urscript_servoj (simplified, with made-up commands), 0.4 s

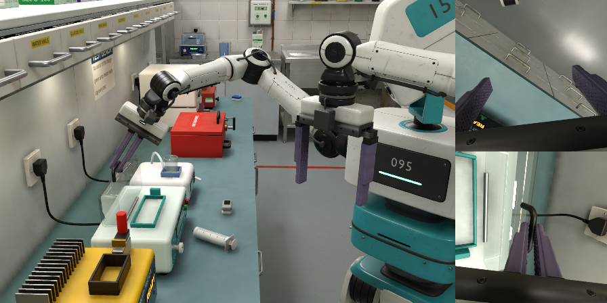R joints -9 123 2 88 -83 62 -37, 494 -620 244, 38 -39 -84, 59 -60 55, 9. L joints 136 5 -97 77 -45 98 -108, 371 -27 335, 0 0 -100, 0 100 0, 128. Torso joints 371. Camera 1081 450 698, -64 -69 -33, -73 68 0
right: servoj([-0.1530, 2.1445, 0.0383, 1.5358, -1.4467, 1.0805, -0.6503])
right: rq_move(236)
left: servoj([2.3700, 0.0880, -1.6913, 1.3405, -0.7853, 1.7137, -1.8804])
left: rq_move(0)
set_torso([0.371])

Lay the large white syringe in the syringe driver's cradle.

right: servoj([-0.1482, 2.1409, 0.0331, 1.5394, -1.4584, 1.0695, -0.6534])
right: rq_move(196)
left: servoj([2.3697, 0.0873, -1.6914, 1.3396, -0.7854, 1.7139, -1.8807])
